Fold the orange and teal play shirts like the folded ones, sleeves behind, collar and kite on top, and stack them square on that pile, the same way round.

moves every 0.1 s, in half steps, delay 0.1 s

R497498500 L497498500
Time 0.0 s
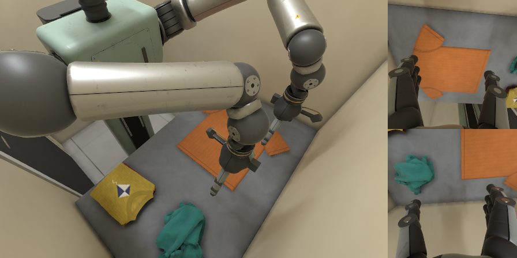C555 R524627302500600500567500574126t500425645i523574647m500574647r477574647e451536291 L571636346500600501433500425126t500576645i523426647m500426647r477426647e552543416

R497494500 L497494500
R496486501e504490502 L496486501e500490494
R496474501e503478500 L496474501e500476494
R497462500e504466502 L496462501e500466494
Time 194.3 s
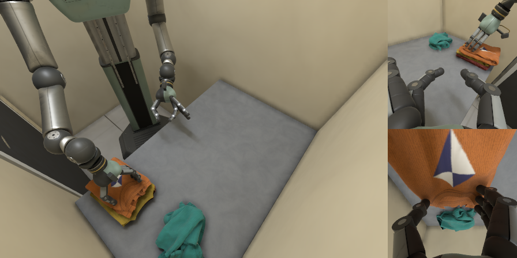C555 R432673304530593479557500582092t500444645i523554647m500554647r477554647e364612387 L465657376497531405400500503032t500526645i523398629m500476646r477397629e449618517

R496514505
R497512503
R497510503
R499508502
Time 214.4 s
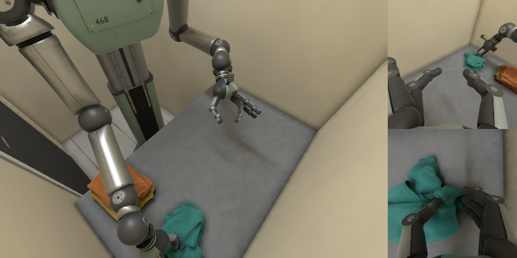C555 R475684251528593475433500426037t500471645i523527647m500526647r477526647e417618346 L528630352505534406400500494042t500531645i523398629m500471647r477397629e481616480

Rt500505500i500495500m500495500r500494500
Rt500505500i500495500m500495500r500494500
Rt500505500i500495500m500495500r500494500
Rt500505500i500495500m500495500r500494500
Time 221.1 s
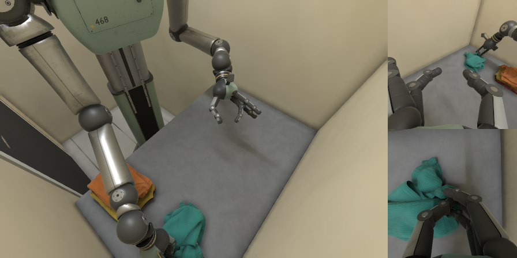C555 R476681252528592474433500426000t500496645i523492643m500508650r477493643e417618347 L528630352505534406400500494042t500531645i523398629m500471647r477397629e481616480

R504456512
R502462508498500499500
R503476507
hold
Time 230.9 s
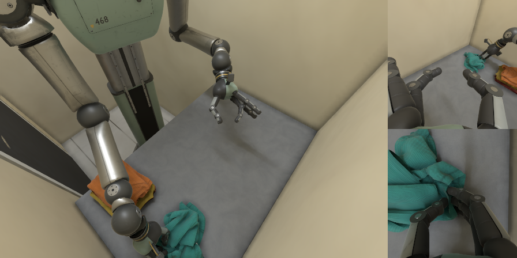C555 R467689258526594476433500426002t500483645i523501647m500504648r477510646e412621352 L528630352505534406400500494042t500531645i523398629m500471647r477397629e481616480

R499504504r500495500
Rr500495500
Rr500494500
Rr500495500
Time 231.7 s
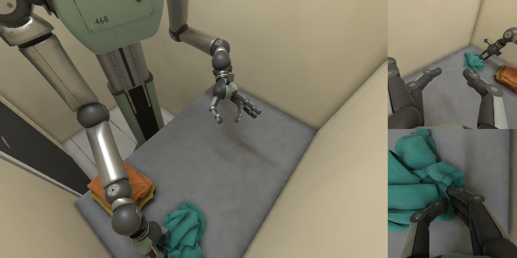C555 R468689258526594476433500426001t500484645i523499646m500503648r477502646e412621352 L528630353505534406400500494042t500531645i523398629m500471647r477397629e481616480

Rt500516493
Rm500488495
R497502501
R497504501r500498499
hold
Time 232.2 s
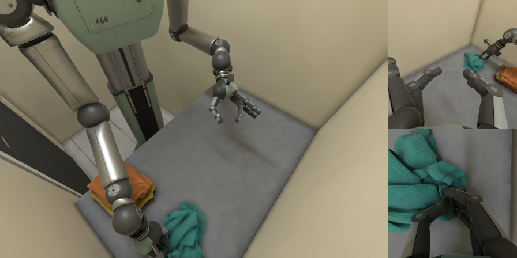C555 R468689258526594476433500426000t500488644i523493643m500506649r477499643e412621352 L528630353505534406400500494042t500531645i523398629m500471647r477397629e481616480

hold
R499504502
hold
hold
hold
R497506501
hold
R499504502
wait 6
R499506502
hold
hold
R498504503
hold
hold
hold
hold
Re490500491
hold
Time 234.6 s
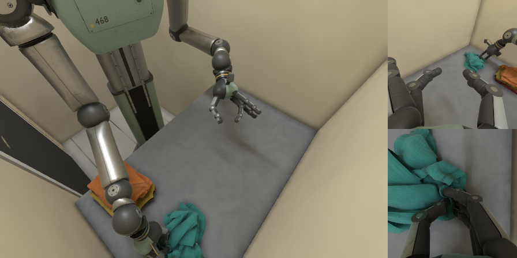C555 R468689258526594476433500426000t500488644i523493643m500506649r477498643e412621352 L528630353505534406400500494042t500531645i523398629m500471647r477397629e481616480

R497498501e485502490
R499482502499500497500e488504499
R501466503498500496500
R504452505496500495500t500508497i500501501m500488495r500500501
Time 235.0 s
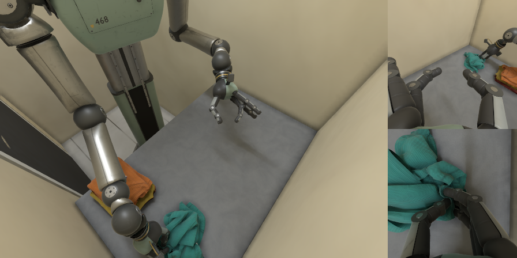C555 R468688258526594477433500426000t500489644i523493643m500506649r477498643e409622351 L528630352505534406400500494042t500531645i523398629m500471647r477397629e481616480

R506448506494498494500t500503499i500504502m500490496r500503502 L498498503
R508444506491498492500
R512444508491500489500
R515442513492500487500
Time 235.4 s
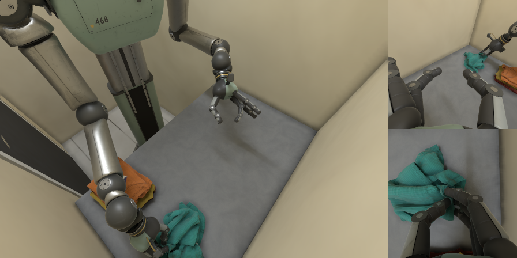C555 R469677259531591473433500425000t500488644i523495645m500506649r477500645e409623355 L528630353505534406400500494042t500531645i523398629m500471647r477397629e481616480

R519442515490500486500
R521442519488500485500
R524440521488500485500e498504528
R526442522488500485500e485506519
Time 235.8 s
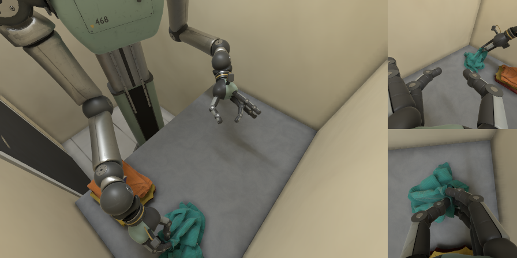C555 R474665262540585466433501425000t500488644i523497645m500506649r477501645e412623364 L528630352505534406400500494042t500531645i523398629m500471647r477397629e481616480

R522442522488498485500t500505498r500499500e488504518
R522444522490498486500t500504498e493502517
R523446523490498486500e494502515
R522448522490496486500e492502512
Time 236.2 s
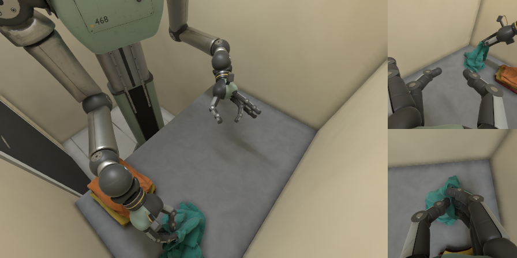C555 R479652267549577459434502425000t500488644i523497645m500506649r477501645e409624368 L528630352505534406400500494042t500531645i523398629m500471647r477397629e481616480

R520450521492496487500e492502509
R519454522493496488500e498502511
R517458521493498488500e498502513
R517462518493498488500e491502506
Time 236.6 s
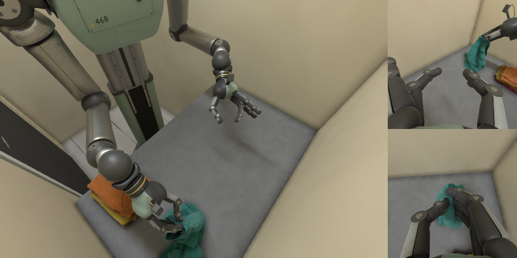C555 R484641271557570456436503423000t500488644i523497645m500506649r477500645e407625370 L528630353505534406400500494042t500531645i523398629m500471647r477397629e481616480

R513470516496498492500e485502497
R506486509498498496500
R499496502
hold
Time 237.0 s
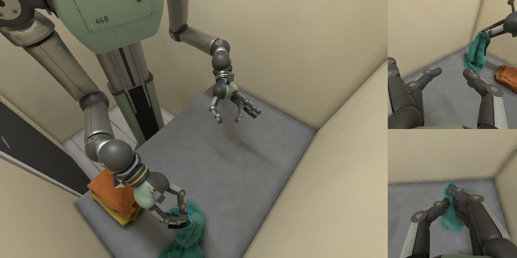C555 R487635274561565454437504422000t500488644i523497645m500506649r477500645e405625371 L528630353505534406400500494042t500531645i523398629m500471647r477397629e481616480

hold
hold
hold
hold
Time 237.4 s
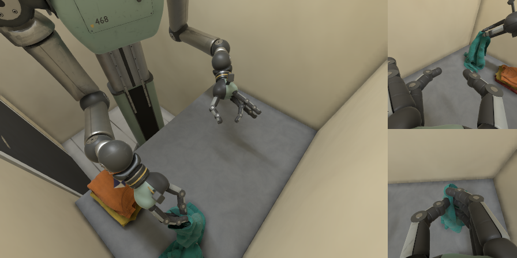C555 R487635274561565454437504422000t500488644i523497645m500505649r477500645e405625371 L528630352505534406400500494042t500531645i523398629m500471647r477397629e481616480

R502480504495500497500
R506462509491498492500
R509452511491496489500
R511446512491496489500
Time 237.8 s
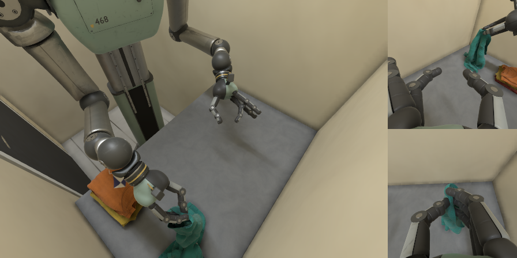C555 R488632275563562453438503422000t500488644i523497645m500505649r477500645e405625372 L528630352505534406400500494042t500531645i523398629m500471647r477397629e481616480

R513440513489498488500e496500499
R513438513487496487500e474504485
R513436516486496485500e479504488
R515434517487496484500e496502499
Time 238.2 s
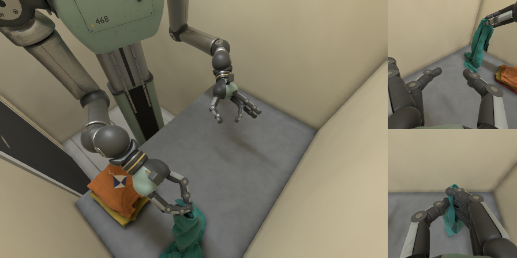C555 R491619277569552450440502420000t500488644i523497645m500505649r477500645e404625372 L528630353505534406400500494042t500531645i523398629m500471647r477397629e481615480

R515432520487496484500t500506498i500499500m500490496
R517430521486496485500t500508497i500498499m500489495r500499499
R518430524487494484500t500509497r500498499
R516430523488494482500t500510496i500497499m500488495
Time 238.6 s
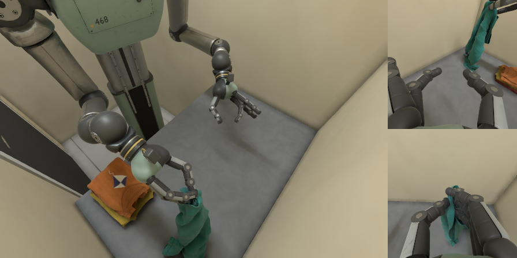C555 R495605281576539447443500418000t500488644i523496645m500505649r477500645e404626373 L528630352505534406400500494042t500531645i523398629m500471647r477397629e481616480

R516430523490494483500t500512495i500497499m500487494r500497499
R518432524490494486500m500486494e511498491
R518434524491492484500r500498499e492500473
R515436524491492484500e487500469
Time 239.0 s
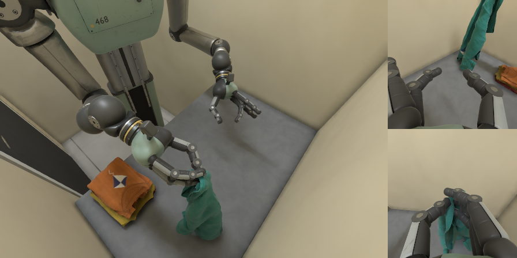C555 R500589286582525448447500415000t500489644i523493644m500506649r477498644e407625373 L528630353505534406400500494042t500531645i523398629m500471647r477397629e481616480

R515440524493494486500r500499499e500498483
R515442524493494486500
R515444524492494487500t500512495
R515448524493494488500
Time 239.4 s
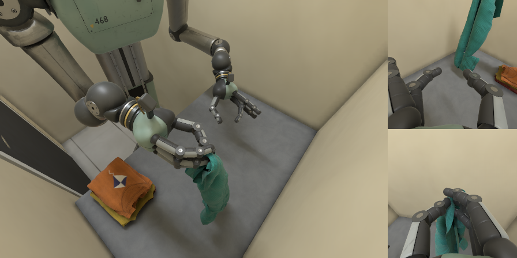C555 R504576291586513452451501413000t500489644i523493643m500506649r477497643e407625368 L528630352505534406400500494042t500531645i523398629m500471647r477397629e481615480

R513454523493496488500
R509462518494496491500
R502478511496498495500
Rt500512494
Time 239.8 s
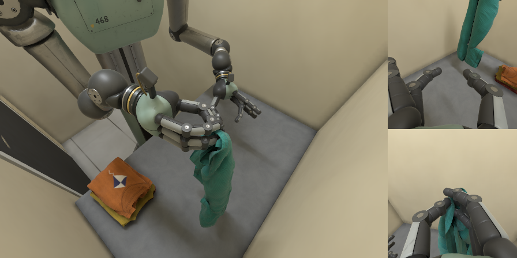C555 R507566296589504454454500411000t500489644i523493643m500506649r477497643e410624368 L528630353505534406400500494042t500531645i523398629m500471647r477397629e481615480

Rr500499500
R497498501
hold
hold
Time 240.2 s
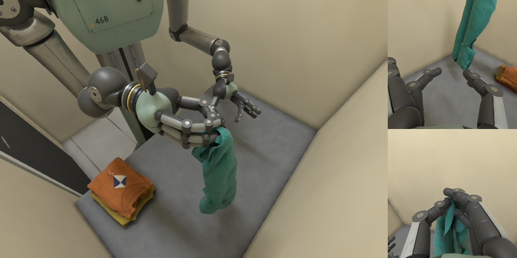C555 R507565296589503454454500411000t500490644i523493643m500506649r477497643e411624369 L528630353505534406400500494042t500531645i523398629m500471647r477397629e481615480

hold
hold
hold
hold
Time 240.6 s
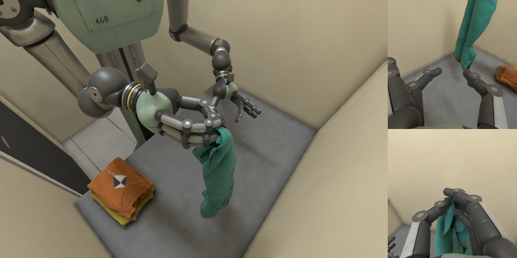C555 R507565296589503454454500411000t500490644i523493643m500506649r477496643e411624369 L528630353505534406400500494042t500531645i523398629m500471647r477397629e481615480

hold
hold
hold
hold
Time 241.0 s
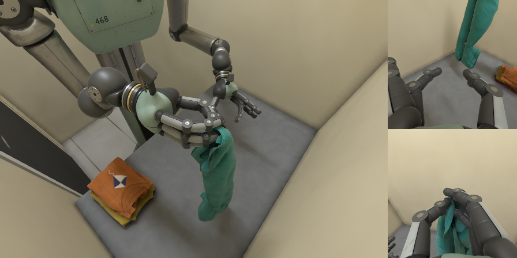C555 R507565296589503454454500411000t500490644i523493643m500506649r477496643e411624369 L528630353505534406400500494042t500531645i523398629m500471647r477397629e481615480

hold
hold
hold
hold
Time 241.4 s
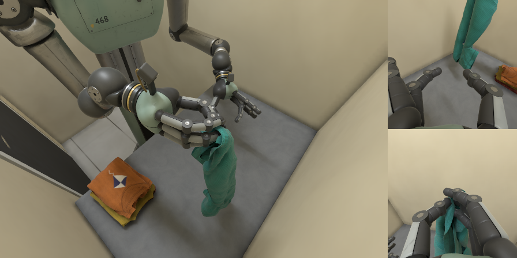C555 R507565296589503454454500411000t500490644i523493643m500506649r477496643e411624369 L528630353505534406400500494042t500531645i523398629m500471647r477397629e481615480

hold
hold
hold
hold
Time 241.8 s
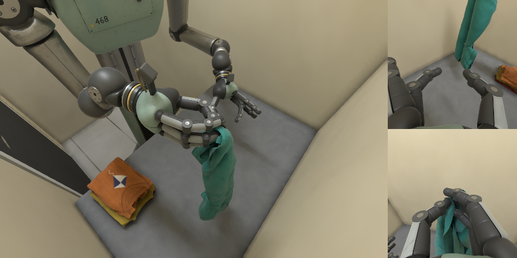C555 R507565296589503454454500411000t500490644i523493643m500506649r477496643e411624369 L528630353505534406400500494042t500531645i523398629m500471647r477397629e481615480

hold
hold
hold
hold
